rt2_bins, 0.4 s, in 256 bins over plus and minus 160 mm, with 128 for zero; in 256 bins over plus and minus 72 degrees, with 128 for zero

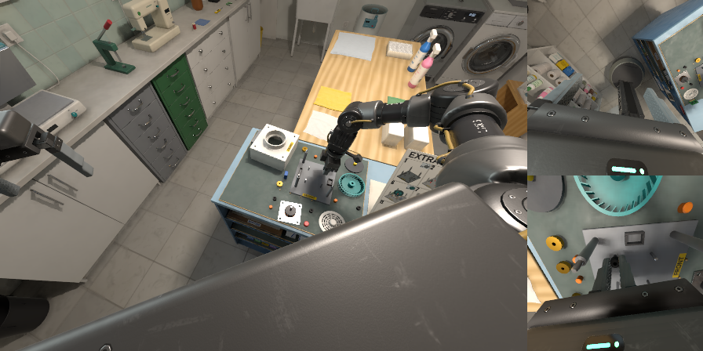R 453 -436 53, 0 0 -100, -85 53 0, 15. L 411 280 453, 0 0 -100, 0 -100 0, 110. Base. Head -20 58. Camera 115 -24 743, 50 -18 -85, -34 -94 0

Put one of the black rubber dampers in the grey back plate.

0 128 128 120 128 128 128 254 128 128 128 128 128 128 0 128 128 128 128 128
